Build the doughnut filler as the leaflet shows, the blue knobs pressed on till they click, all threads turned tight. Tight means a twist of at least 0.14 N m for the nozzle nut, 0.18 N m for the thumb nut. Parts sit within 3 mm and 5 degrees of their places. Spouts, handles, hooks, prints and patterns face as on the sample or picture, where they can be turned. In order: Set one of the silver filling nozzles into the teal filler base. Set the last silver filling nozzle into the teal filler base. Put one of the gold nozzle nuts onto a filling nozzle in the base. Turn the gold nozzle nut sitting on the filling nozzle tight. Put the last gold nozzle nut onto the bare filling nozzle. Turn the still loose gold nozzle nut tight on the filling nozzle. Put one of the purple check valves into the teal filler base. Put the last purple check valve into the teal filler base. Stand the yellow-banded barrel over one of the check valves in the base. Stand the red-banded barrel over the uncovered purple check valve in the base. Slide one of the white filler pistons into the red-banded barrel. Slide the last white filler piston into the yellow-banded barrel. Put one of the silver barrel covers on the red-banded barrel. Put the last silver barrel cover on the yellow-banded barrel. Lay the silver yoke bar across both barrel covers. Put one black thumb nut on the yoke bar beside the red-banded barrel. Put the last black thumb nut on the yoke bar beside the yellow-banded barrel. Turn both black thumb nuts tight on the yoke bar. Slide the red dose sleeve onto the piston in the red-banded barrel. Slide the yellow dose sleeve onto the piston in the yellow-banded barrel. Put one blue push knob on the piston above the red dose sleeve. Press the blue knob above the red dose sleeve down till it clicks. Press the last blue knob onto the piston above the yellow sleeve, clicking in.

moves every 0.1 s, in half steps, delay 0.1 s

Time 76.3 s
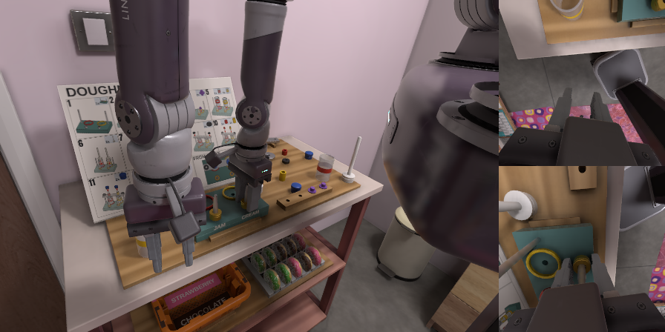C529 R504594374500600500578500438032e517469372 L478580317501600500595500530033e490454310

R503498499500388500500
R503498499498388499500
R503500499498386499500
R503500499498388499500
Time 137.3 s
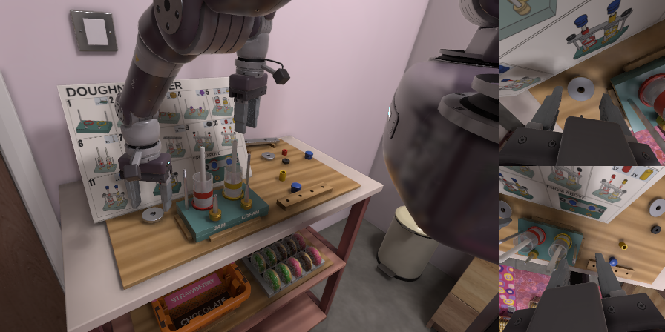C529 R502558405499600500551501586059e533439389 L451598370501600499600499491062e488496332

R538558578
R537560579
R537560579502498501500
R536560579
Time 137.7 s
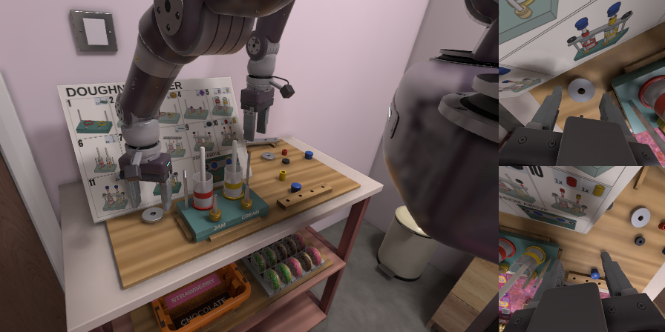C529 R510571424500600499551501586062e536454406 L451598371501600500600499491062e488496332

R536560579
R536560579
R536558579
R536558579502498501500
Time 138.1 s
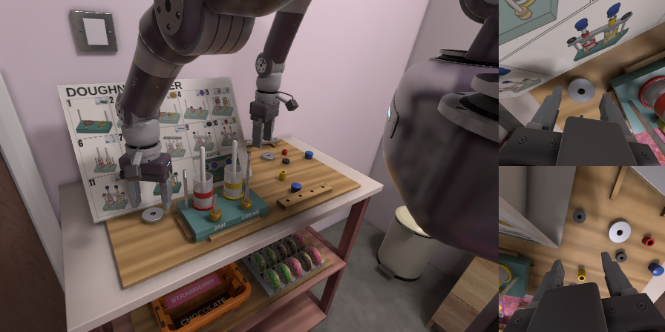C529 R517584441500600499550501587062e542468417 L451598371501600500600499491062e488496332

R532554573
R527546558
R521532542
R511518524
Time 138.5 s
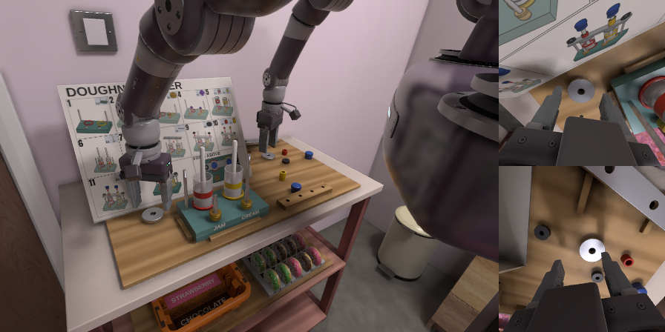C529 R523594455499600499549501587062e547479423 L451598371501600499600499491062e488496332

hold
hold
hold
hold
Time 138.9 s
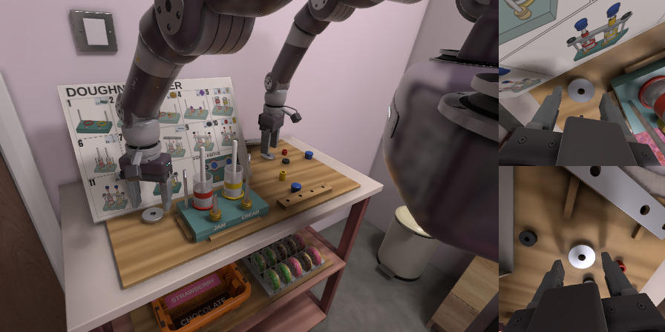C529 R524596458499600500549501587062e548483424 L451598371501600499600499491062e488496332

hold
R500498496 L502496494
hold
hold
hold
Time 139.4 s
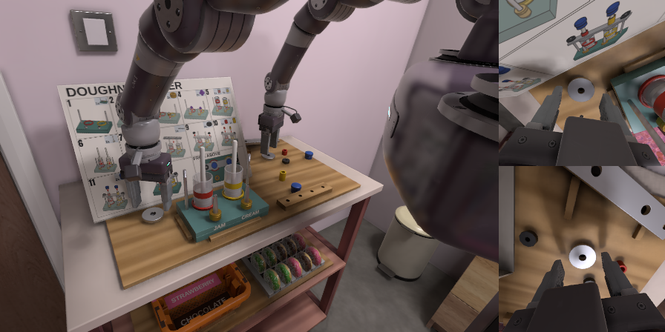C529 R524596458499600500549500587062e548483424 L451597371501600499600499491062e488495332

L500512496502498501500
L500524496
L500530496
L499526497
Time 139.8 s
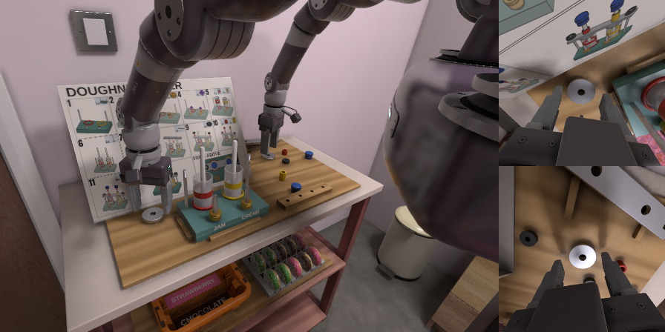C529 R524596458499600500549501587062e548483424 L451601370500600500600500492062e489500331

L502520496
L501508498
hold
hold
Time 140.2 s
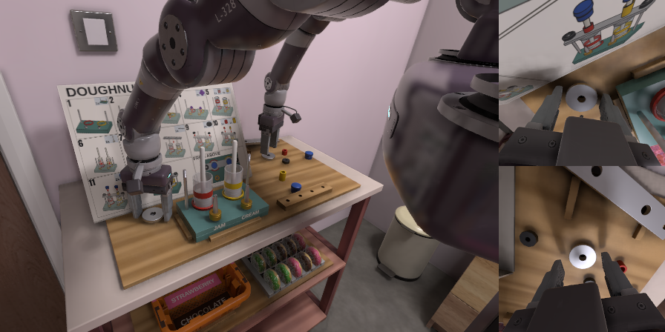C529 R524596458499600500549500587062e548483424 L451605370500600500600500492062e489504331

L502498496500500500479
hold
hold
hold
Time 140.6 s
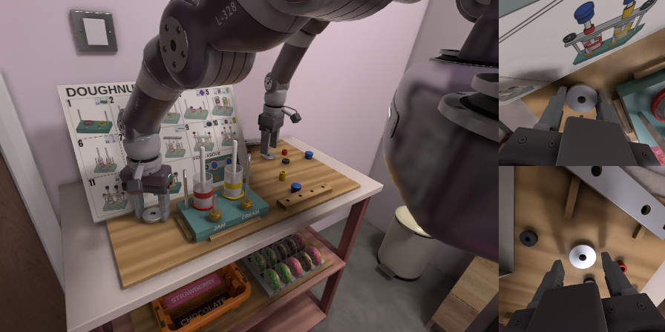C529 R524596458499600500549500587062e548483424 L451605370500600500600500492049e489505331

L502496496
L502484496500500500491
L503468497
L507444499
L516424498
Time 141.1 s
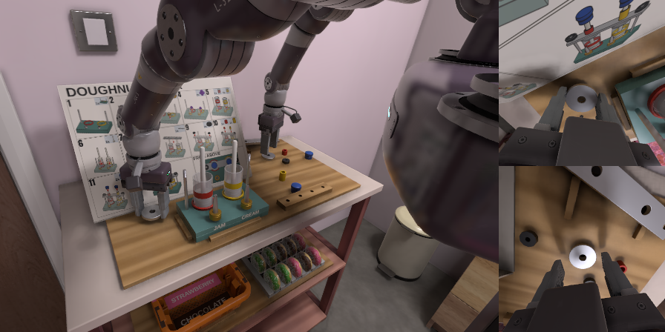C529 R524596458499600500549500587062e548483424 L451602370500600500600500492049e489500331

R502496496 L523402501
L532394503498498499500
L534390502
L536390503
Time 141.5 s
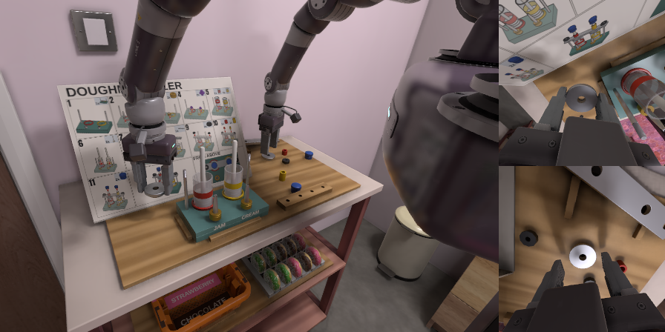C529 R524596458499600500549501587062e548482424 L455584371500600500600500493049e490478333

L543396506499498497500
L555402509
L570418511501496498500
L578432512500496500500
